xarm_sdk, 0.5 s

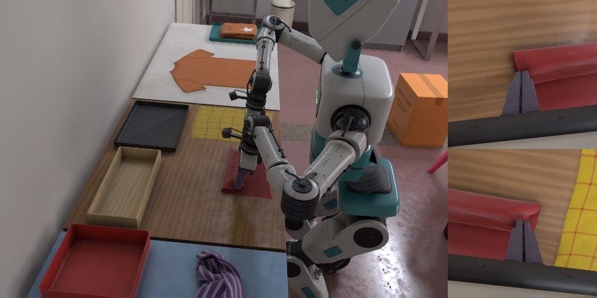R 381 15 36, 16 13 -98, 9 -99 -12, 1. L 363 228 35, 19 -10 -98, 8 -99 12, 1. Base. Camera 247 1343 964, 12 -81 -58, -98 -19 5
right.set_servo_cartesian([380.9, 15.2, 35.5, -173.2, -9.6, 3.9])
right.set_gripper_position(10)
left.set_servo_cartesian([363.3, 227.9, 35.0, 173.2, -10.1, 5.9])
left.set_gripper_position(10)
base.move(0.0, 0.0, 0.0)

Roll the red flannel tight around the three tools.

right.set_servo_cartesian([382.6, 12.1, 32.2, -173.8, -9.7, 3.8])
right.set_gripper_position(76)
left.set_servo_cartesian([364.3, 231.0, 31.7, 173.8, -10.1, 6.0])
left.set_gripper_position(76)
base.move(0.1, 0.0, 0.0)
